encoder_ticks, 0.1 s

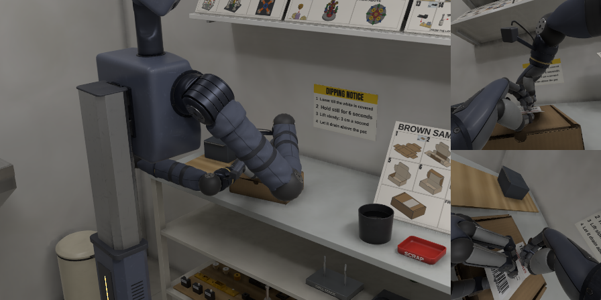R joints 32 19 -46 98 39 -67 -5, 512 -1 78, 3 2 -100, 59 81 3, 0, tips 14 43 123, 21 52 124, 4 53 124, -13 57 122, -28 59 110. L joints 12 16 -77 98 100 77 -56, 445 -21 97, 84 -27 -47, -54 -40 -74, 21, tips 13 -28 124, 24 -64 126, 6 -64 126, -10 -41 63, -22 -40 56. Torso joints 841. Base. Camera -806 -1396 878, 58 73 -36, 77 -63 -4
2410,2261,1521,3163,2492,1282,1986,0,14,43,123,21,52,124,4,53,124,-13,57,122,-28,59,110,2186,2233,1177,3166,3188,2927,1414,21,13,-28,124,24,-64,126,6,-64,126,-10,-41,63,-22,-40,56,841,0,0,2048

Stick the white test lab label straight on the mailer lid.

2408,2262,1519,3158,2490,1285,1984,0,15,41,124,21,54,125,4,55,125,-13,57,122,-28,59,110,2180,2232,1174,3171,3183,2930,1412,22,17,-27,124,24,-64,125,6,-64,126,-10,-41,64,-22,-40,58,841,0,0,2048
